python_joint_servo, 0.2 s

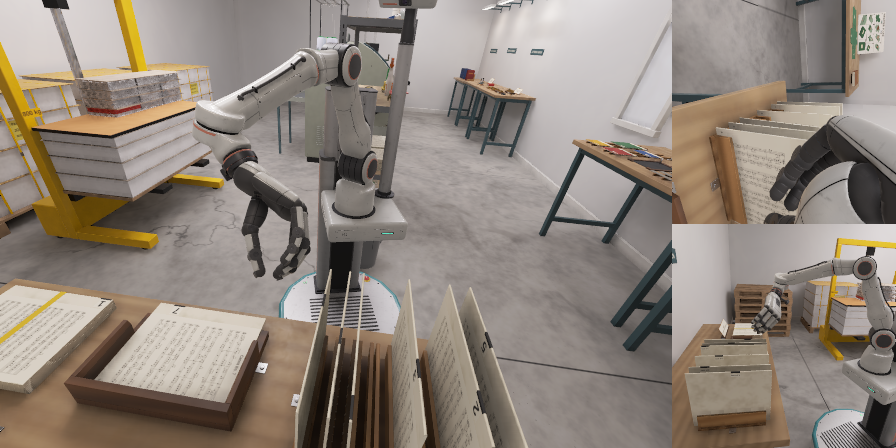R joints 43 19 90 -106 -86 38, 629 -284 243, 68 -15 -71, 1 98 -19, 14, tips 21 49 176, 29 84 178, 5 84 179, -18 85 172, -39 88 155. Torso joints 453. Camera 1087 -243 616, -85 15 -51, 14 99 5
arm.servo_j([0.745, 0.330, 1.568, -1.842, -1.503, 0.662])
arm.gripper.move(0.014)
arm.move_thumb(0.021, 0.049, 0.176)
arm.move_index(0.029, 0.084, 0.178)
arm.move_middle(0.005, 0.084, 0.179)
arm.move_ring(-0.018, 0.085, 0.172)
arm.move_little(-0.039, 0.088, 0.155)
torso.move(0.453)

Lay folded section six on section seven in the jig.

arm.servo_j([0.683, 0.334, 1.533, -1.779, -1.473, 0.842])
arm.gripper.move(0.013)
arm.move_ring(-0.018, 0.084, 0.172)
